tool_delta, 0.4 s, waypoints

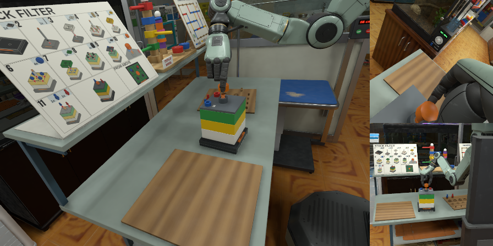R 104 254 672, 0 100 0, -25 0 -97, 19, tips 20 30 148, 20 81 150, 8 54 76, -13 51 67. Base. Camera 494, -6 50 86, 99 12 0

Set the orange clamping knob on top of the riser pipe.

R500500506500500501484t501510498i502489497m500499500r500500500 B500500500
